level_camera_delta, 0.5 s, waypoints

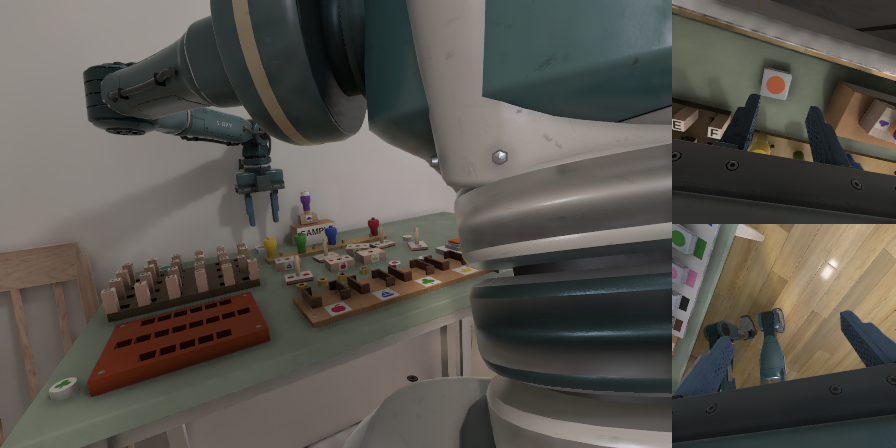R 554 -25 454, 0 100 0, 93 0 -36, 110. L -194 127 775, -4 100 7, 89 0 45, 48. Base. Camera 211, -2 20 98, 100 10 0

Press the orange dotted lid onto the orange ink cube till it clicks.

L492538502501500500500 B500500500
